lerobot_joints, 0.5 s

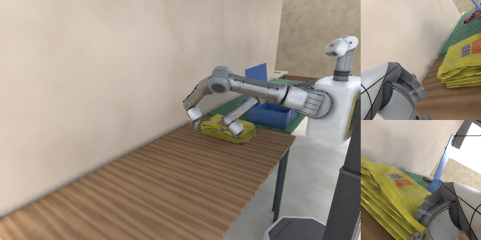R joints 88 -9 -98 55 -127 116 -37, 579 87 53, 30 -35 -89, 41 -79 45, 22, tips 15 31 134, 25 69 135, 7 69 135, -12 67 132. L joints 97 58 -131 74 -130 -23 -117, 752 283 121, 29 -24 -93, -71 60 -37, 32, tips 15 -26 134, 25 -74 136, 7 -75 135, -11 -75 131. Torso joints 718. Base. Camera -309 1283 741, 72 -59 -36, -64 -77 -2
{"right_j1.pos": 88.5, "right_j2.pos": -8.7, "right_j3.pos": -97.9, "right_j4.pos": 55.3, "right_j5.pos": -126.7, "right_j6.pos": 115.6, "right_j7.pos": -36.9, "right_grip.pos": 21, "right_thumb_x.pos": 15.4, "right_thumb_y.pos": 31.5, "right_thumb_z.pos": 134.1, "right_index_x.pos": 24.6, "right_index_y.pos": 69.4, "right_index_z.pos": 135.3, "right_middle_x.pos": 6.8, "right_middle_y.pos": 69.2, "right_middle_z.pos": 134.5, "right_ring_x.pos": -11.6, "right_ring_y.pos": 67.3, "right_ring_z.pos": 131.6, "left_j1.pos": 97.2, "left_j2.pos": 58.1, "left_j3.pos": -131.4, "left_j4.pos": 73.7, "left_j5.pos": -130.2, "left_j6.pos": -22.8, "left_j7.pos": -117.3, "left_grip.pos": 31, "left_thumb_x.pos": 14.6, "left_thumb_y.pos": -26.5, "left_thumb_z.pos": 134.0, "left_index_x.pos": 24.9, "left_index_y.pos": -74.4, "left_index_z.pos": 135.5, "left_middle_x.pos": 6.6, "left_middle_y.pos": -75.1, "left_middle_z.pos": 135.2, "left_ring_x.pos": -10.9, "left_ring_y.pos": -75.4, "left_ring_z.pos": 131.0, "t1.pos": 718.1, "forward.pos": 0.0, "left.pos": 0.0, "turn_left.pos": 0.0}

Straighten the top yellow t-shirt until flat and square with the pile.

{"right_j1.pos": 88.8, "right_j2.pos": -7.1, "right_j3.pos": -98.0, "right_j4.pos": 56.9, "right_j5.pos": -126.4, "right_j6.pos": 115.5, "right_j7.pos": -36.8, "right_grip.pos": 4, "right_thumb_x.pos": 16.7, "right_thumb_y.pos": 39.5, "right_thumb_z.pos": 134.7, "right_index_x.pos": 24.7, "right_index_y.pos": 58.5, "right_index_z.pos": 135.8, "right_middle_x.pos": 6.7, "right_middle_y.pos": 60.7, "right_middle_z.pos": 135.7, "right_ring_x.pos": -11.6, "right_ring_y.pos": 55.5, "right_ring_z.pos": 131.8, "left_j1.pos": 97.3, "left_j2.pos": 58.1, "left_j3.pos": -131.5, "left_j4.pos": 73.6, "left_j5.pos": -130.2, "left_j6.pos": -22.8, "left_j7.pos": -117.2, "left_grip.pos": 31, "left_thumb_x.pos": 14.2, "left_thumb_y.pos": -26.3, "left_thumb_z.pos": 134.3, "left_index_x.pos": 24.6, "left_index_y.pos": -75.0, "left_index_z.pos": 135.5, "left_middle_x.pos": 6.0, "left_middle_y.pos": -74.9, "left_middle_z.pos": 135.3, "left_ring_x.pos": -11.0, "left_ring_y.pos": -75.4, "left_ring_z.pos": 131.1, "t1.pos": 718.0, "forward.pos": 0.0, "left.pos": 0.0, "turn_left.pos": 0.0}
